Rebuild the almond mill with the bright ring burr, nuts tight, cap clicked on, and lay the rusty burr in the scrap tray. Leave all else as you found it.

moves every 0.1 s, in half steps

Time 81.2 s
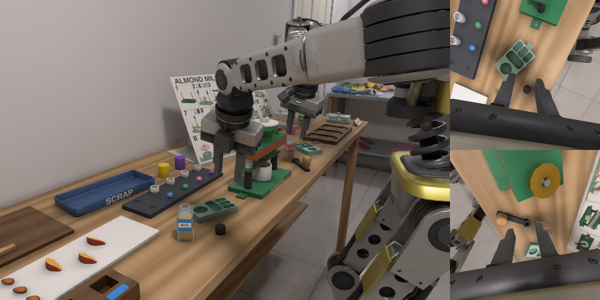C518 R552563491495596528422479559035e560489545 L499563411494595529590518461034e542495338

R470456483482596522500 L519474554482594522500e456476542
R472456482484598520500 L521476554484594520500e456470548
R472456482483598516500 L521476554486596517500e460470548
R472454484485598513503e508476503 L521476552485596513500
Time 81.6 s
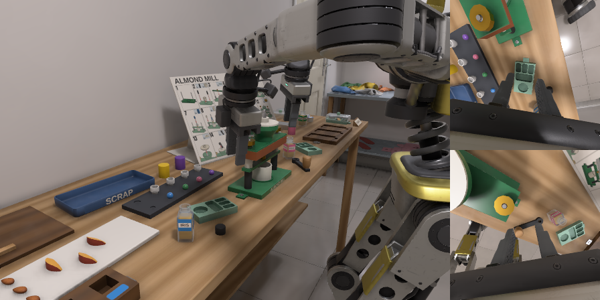C518 R545552487497599516494483598035e563486547 L504557424496598519530519407037e532490347

R472454484485600511500e508474499 L521474552485596513500
R472454482485600509500e506476497 L521474552485596511500
R472456482484600505500e506478497 L521474552485596507500
R474460484486596503500e504480496 L521474554486598505500
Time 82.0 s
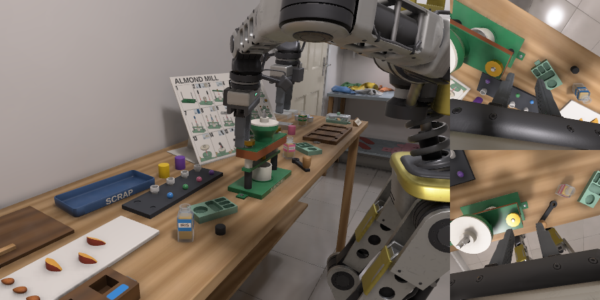C518 R539542483499600507563495577038e564481547 L509551435498600509460508409037e524484361

R476466484488588501500 L521476554488598503500
R481494488492568501500 L519478549488588503500
R489538493496540500500 L516486539490574501500
R496562498498518500500 L511500527494550499500
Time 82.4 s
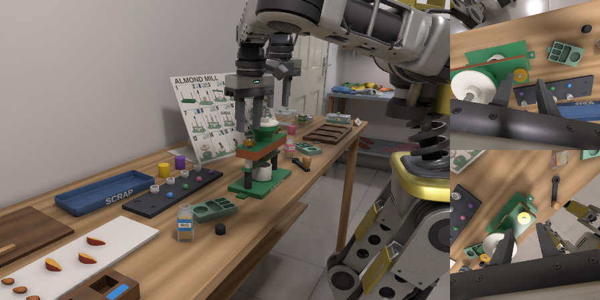C518 R535542481500600501593500538038e564480546 L513547446499600501413500451037e519482374

R500558500 L505522514498524498500
R500540500 L500526504500508500500
R500518500 L500516500
R500504500
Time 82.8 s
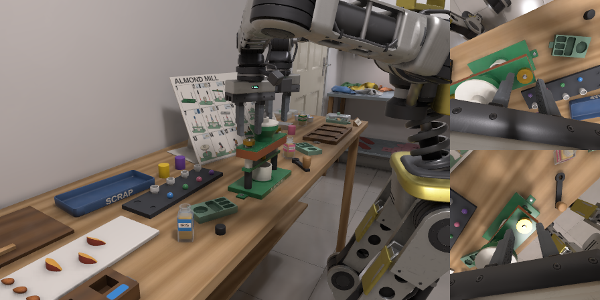C518 R535550481500600500594500535038e563485547 L513551447500600500408500462037e518484376

hold
hold
R500512500 L498512498
R500526500 L500524498
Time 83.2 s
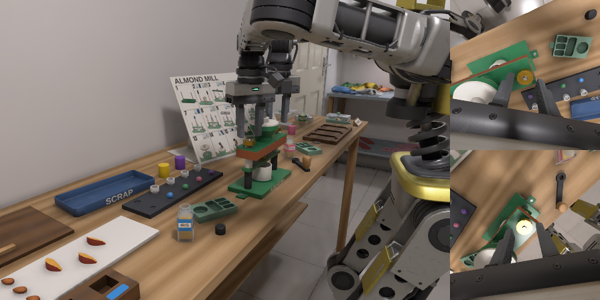C518 R535552481500600500593500536038e562485547 L513552447500600500408500461037e518484376

R500532500 L500530498
R498530500 L500528500
R500518500 L500518502
R500506500500500500481 L500506500500500500482
